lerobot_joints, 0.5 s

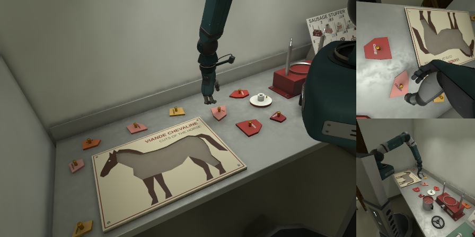R joints 25 61 94 20 -112, 510 -254 122, 2 -63 -78, 9 78 -62, 40, tips 15 19 124, 24 74 126, 6 74 125. Torso joints 828. Base. Camera 132 556 637, 49 -66 -57, -85 -51 -14
{"j1.pos": 25.3, "j2.pos": 61.1, "j3.pos": 94.1, "j4.pos": 20.2, "j5.pos": -111.8, "grip.pos": 41, "thumb_x.pos": 15.2, "thumb_y.pos": 19.4, "thumb_z.pos": 124.4, "index_x.pos": 23.7, "index_y.pos": 74.0, "index_z.pos": 125.5, "middle_x.pos": 6.1, "middle_y.pos": 74.4, "middle_z.pos": 125.3, "t1.pos": 827.7, "forward.pos": 0.0, "left.pos": 0.0, "turn_left.pos": 0.0}

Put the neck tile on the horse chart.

{"j1.pos": 26.9, "j2.pos": 71.1, "j3.pos": 72.6, "j4.pos": 53.3, "j5.pos": -141.4, "grip.pos": 41, "thumb_x.pos": 15.3, "thumb_y.pos": 19.1, "thumb_z.pos": 124.5, "index_x.pos": 23.6, "index_y.pos": 74.0, "index_z.pos": 125.5, "middle_x.pos": 6.1, "middle_y.pos": 73.6, "middle_z.pos": 125.5, "t1.pos": 827.7, "forward.pos": 0.2, "left.pos": 0.0, "turn_left.pos": 0.0}
